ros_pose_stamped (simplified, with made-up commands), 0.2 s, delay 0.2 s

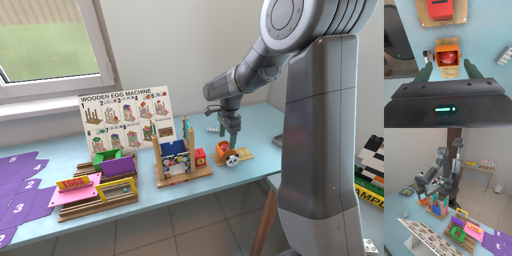R 541 -51 863, 0 0 -100, 100 -1 0, 80. Base. Camera 21 242 1303, 81 -22 -54, -29 -96 -3
pose: {position: {x: 0.5406, y: -0.0508, z: 0.8634}, orientation: {x: 0.710, y: 0.704, z: 0.001, w: 0.000}}
gripper: {position: 0.0796}
base: {forward: 0.0000, left: 0.0000, turn_left: 0.000}

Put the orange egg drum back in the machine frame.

pose: {position: {x: 0.5407, y: -0.0497, z: 0.8389}, orientation: {x: 0.713, y: 0.701, z: 0.000, w: 0.000}}
base: {forward: -0.0002, left: 0.0002, turn_left: 0.000}
